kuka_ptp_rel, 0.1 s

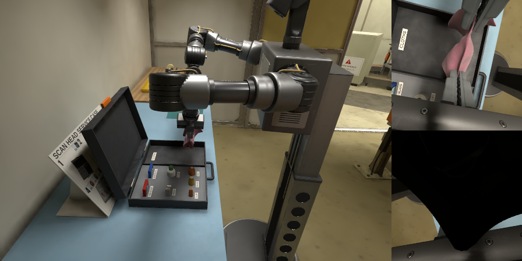R joints 101 11 -100 116 -68 4 98, 423 -24 215, -1 18 -98, 99 12 1, 3. L joints 94 24 -104 125 -56 -11 105, 413 53 175, 6 -37 -93, -99 -12 -1, 3. Torso joints 849. Base. Camera 284 967 697, 10 -88 -47, -99 -13 3

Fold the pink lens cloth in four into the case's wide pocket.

R: PTP_REL {A1 -0.18, A2 -0.17, A3 0.28, A4 2.33, A5 -0.19, A6 -0.95, A7 2.34}
R: GRIP(0.0)
L: PTP_REL {A1 -0.25, A2 -0.52, A3 -0.11, A4 2.00, A5 -0.43, A6 -1.57, A7 2.10}
L: GRIP(4.6)
